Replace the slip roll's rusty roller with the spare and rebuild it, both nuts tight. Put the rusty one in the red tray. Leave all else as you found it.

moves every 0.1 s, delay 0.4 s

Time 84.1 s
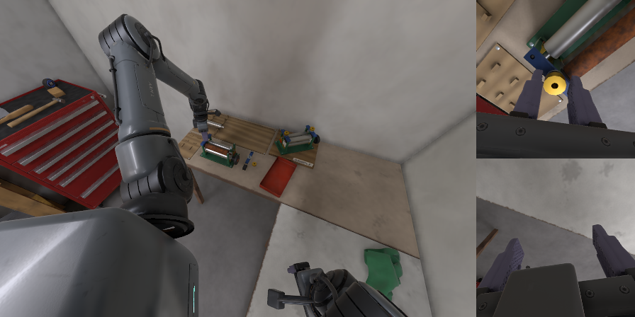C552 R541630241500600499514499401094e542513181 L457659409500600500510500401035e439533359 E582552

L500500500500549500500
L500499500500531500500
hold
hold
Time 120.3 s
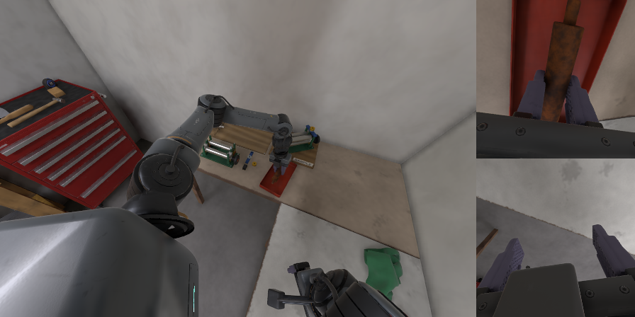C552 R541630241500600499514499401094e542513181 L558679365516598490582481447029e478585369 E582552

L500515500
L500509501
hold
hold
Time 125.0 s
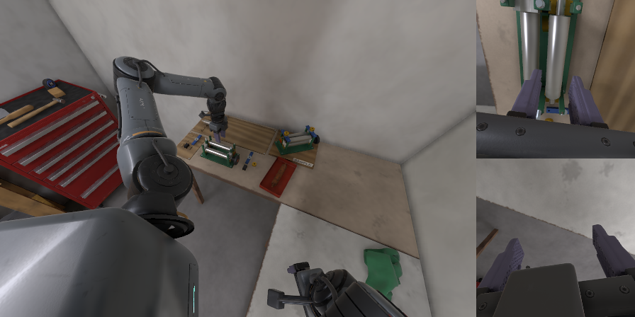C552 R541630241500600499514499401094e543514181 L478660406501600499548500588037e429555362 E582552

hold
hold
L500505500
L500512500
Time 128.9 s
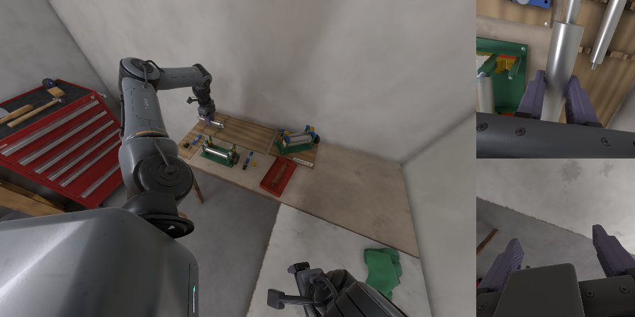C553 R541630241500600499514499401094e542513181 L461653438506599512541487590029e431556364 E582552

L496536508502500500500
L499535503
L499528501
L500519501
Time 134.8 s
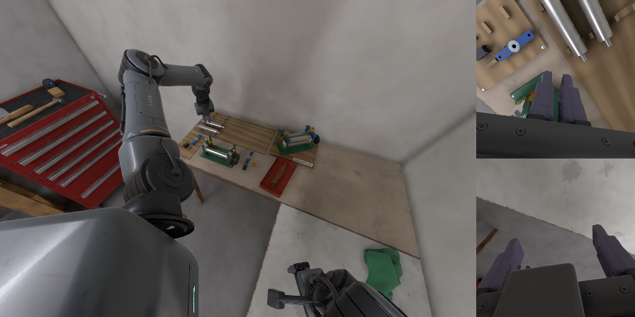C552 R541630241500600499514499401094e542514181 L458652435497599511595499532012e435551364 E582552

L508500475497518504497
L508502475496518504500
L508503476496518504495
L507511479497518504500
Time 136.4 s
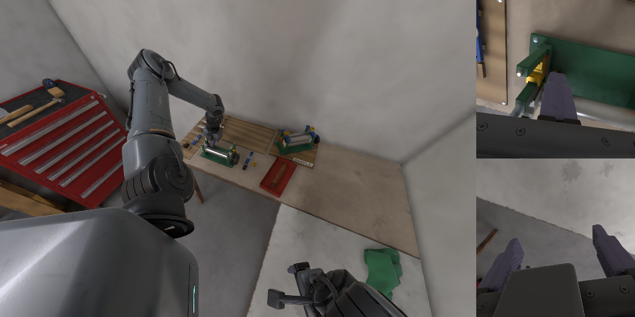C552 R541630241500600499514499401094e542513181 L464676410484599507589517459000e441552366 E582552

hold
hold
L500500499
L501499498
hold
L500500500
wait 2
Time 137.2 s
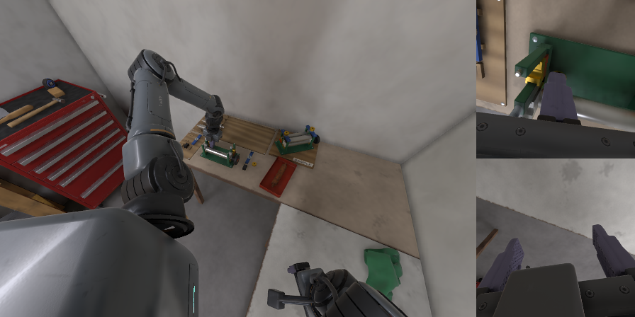C552 R541630241500600499514499401094e542513181 L464676409484599507590517459000e441552366 E582552

L499503500
L498508500
L498510500
L498509500
L498507501
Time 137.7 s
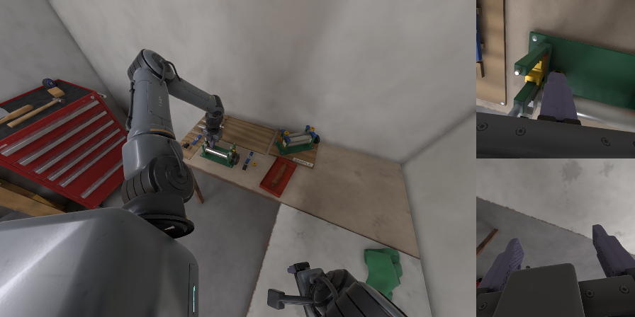C552 R541630241500600499514499401094e542513181 L464676409484599507590517459000e441552366 E582552

L499506501
L499504500501500500500
hold
hold
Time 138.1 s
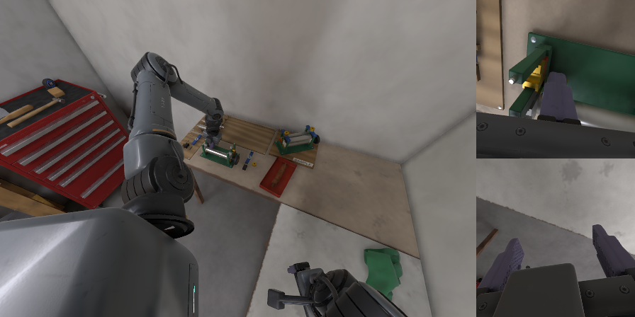C552 R541630241500600499514499401094e542513181 L463680409484599507590517459000e442554367 E582552

L502504499
L505505498
L507505497
L507505497
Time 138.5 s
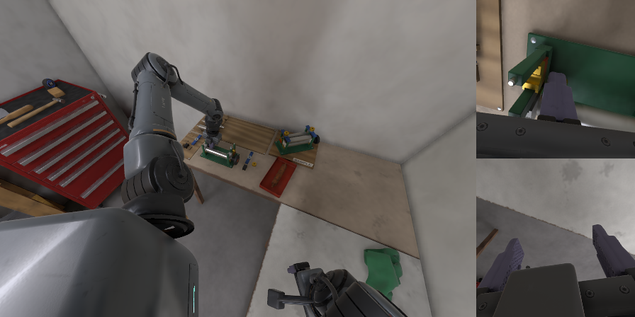C552 R541630241500600499514499401094e542514181 L463680409485599507590517459000e442554367 E582552

L508505497
L509506496
L509506496
L508506497
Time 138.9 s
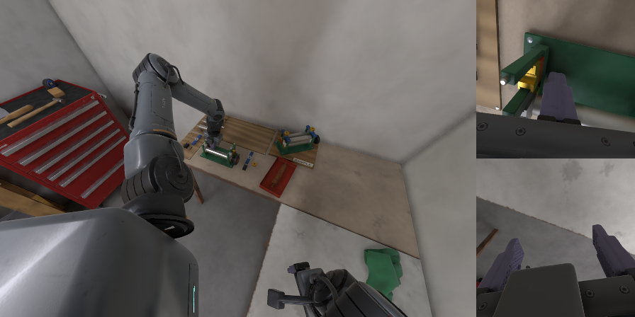C552 R541630241500600499514499401094e542514181 L465680409484598507590518459000e443555367 E582552

L506505498
L506505497
L504505498
hold
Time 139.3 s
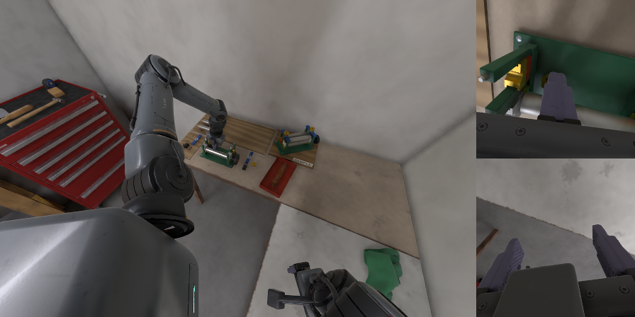C552 R541630241500600499514499401094e542514181 L468681407484598507590518459000e443556368 E582552

hold
hold
L501500499500500500500e497504500
L500496499501500501500e496500499
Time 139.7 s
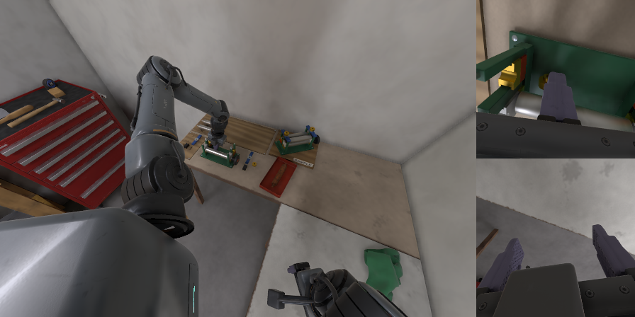C552 R541630241500600499514499401094e542513181 L470681407483598507590518459000e444557368 E582552

L497494500502500504500
L495494502503500507533
L498497501
hold
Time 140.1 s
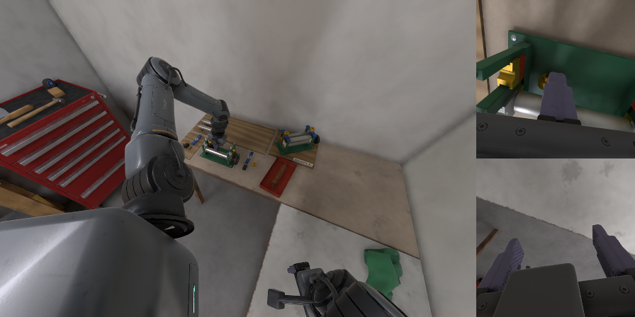C552 R541630241500600499514499401094e542513181 L470680407483598507589519459000e444557368 E582552

L499500500501500500500
hold
hold
hold
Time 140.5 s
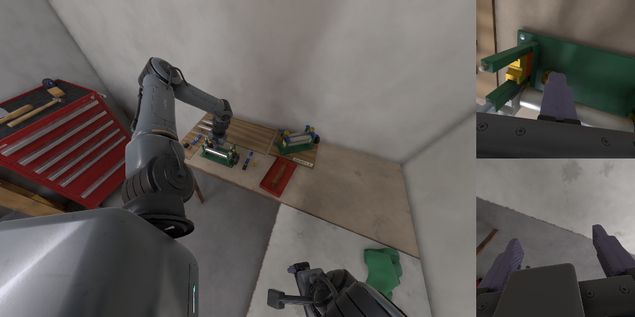C552 R541630241500600499514499401094e542513181 L469678407477597510588525460002e444558368 E582552

hold
L497504501500500501500
L495509501501500502500
L495511501
L497510501
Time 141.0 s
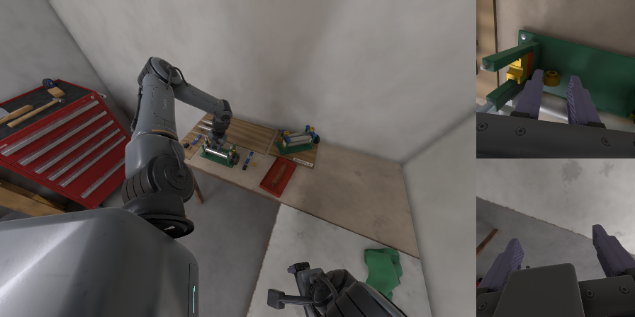C552 R541630241500600499514499401094e542513181 L468678407477597511588526460033e444557368 E582552

L497509501
L498509501
L499506501
hold
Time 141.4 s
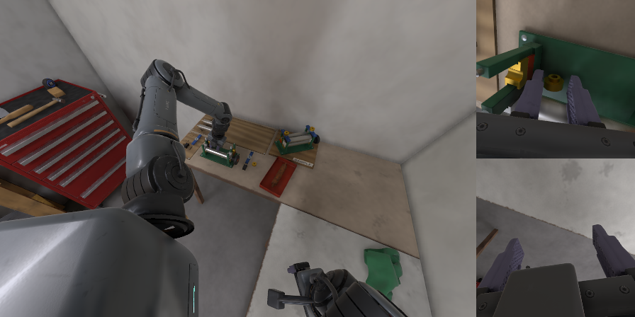C552 R541630241500600499514499401094e542513181 L467682408475596512587528460033e445559369 E582552

L500500500500499500467
hold
hold
hold
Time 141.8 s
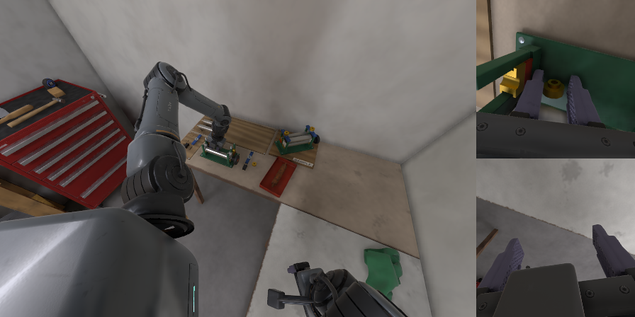C552 R541630241500600499514499401094e542513181 L466685408475596512588528460033e446561369 E582552

hold
hold
L502494499
L504488499
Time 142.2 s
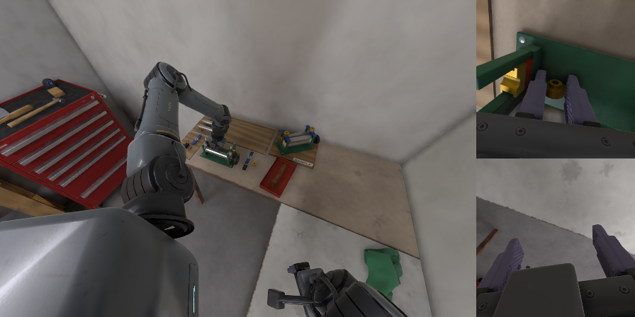C552 R541630241500600499514499401094e542513181 L466685408475596512588528461027e447561369 E582552

L506480499499500499500
L507475498498501498500
L508471498498502496500
L508468498497503495500
L506464498495509495500e482480490
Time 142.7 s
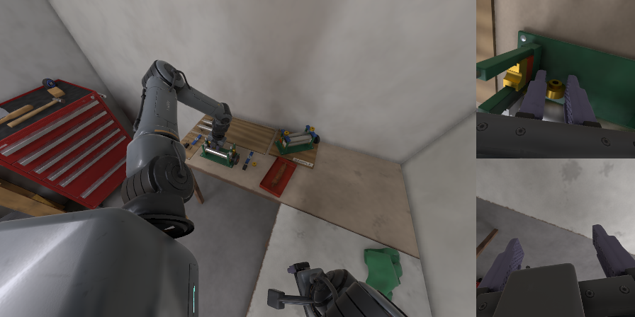C552 R541630241500600499514499401094e542513181 L467681407475596511588527461027e446560369 E582552

L505461498494514494500
L503461498494516494500
L501464499495516495500
L495475499496517496500
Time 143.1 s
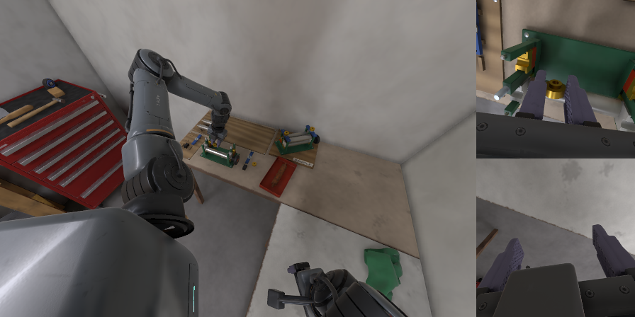C552 R541630241500600499514499401094e542513181 L471668407482598509587520456027e441552366 E582552

L488486499497518497500
L484494499497518498500
L482497499498518499500
L481499500498518499500
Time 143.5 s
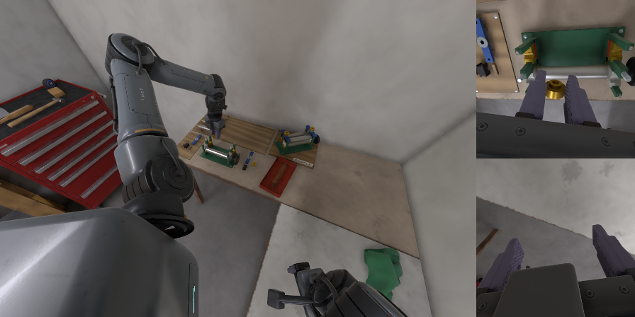C552 R541630241500600499514499401094e542514181 L471652406491600504575509434027e433542361 E582552

L480500500498519499500
L479500500499519500500e493494493
L479500499499518500500
L480501500499518500500
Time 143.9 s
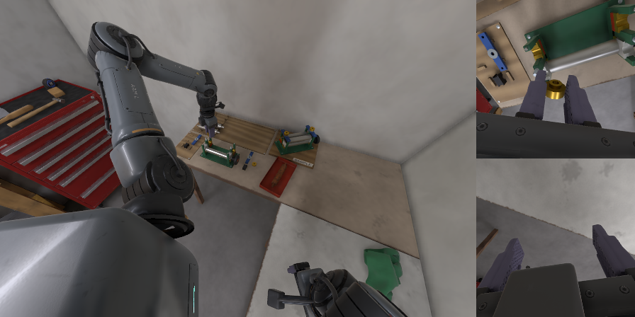C552 R541630241500600499514499401094e542514181 L464649405495600502554505416027e430536356 E582552

L479501500499519500500
L479501499499519499500
L480500499499518499500
L480501500499518499500
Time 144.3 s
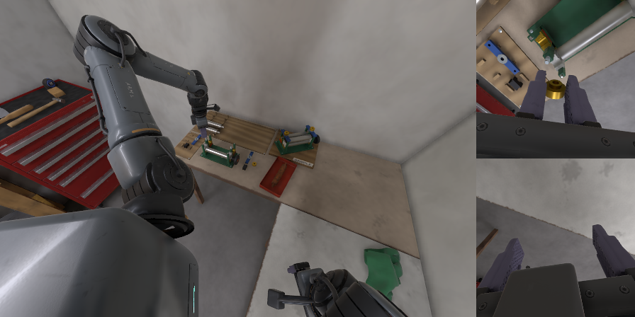C552 R541630241500600499514499401094e542513181 L455649405496600501528503404027e427533353 E582552

L479501500499518499500
L479500500499518500500
L480500500500519500500
L481502499500519499500
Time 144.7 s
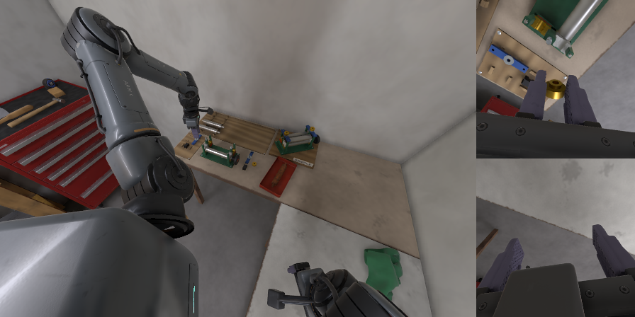C552 R541630241500600499514499401094e542513181 L446650405497600501500501400027e426530351 E582552

L481504499499518499500
L483506500499518500500e499502501
L486509500500518500500
L488514500500519499500
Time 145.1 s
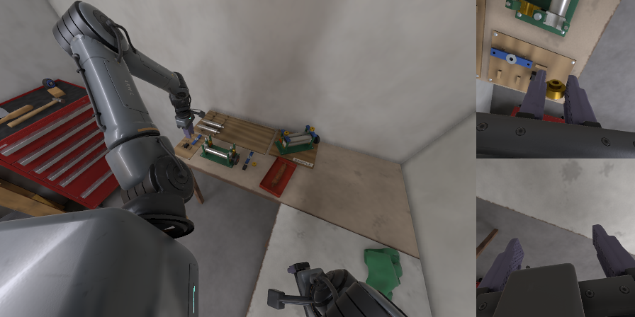C552 R541630241500600499514499401094e542513181 L437650405498600501471500404027e426527350 E582552

L490518499500519499500
L493522500500518500500e512510513
L495526500500518500500e521511517
L497530500500519500500e525516520
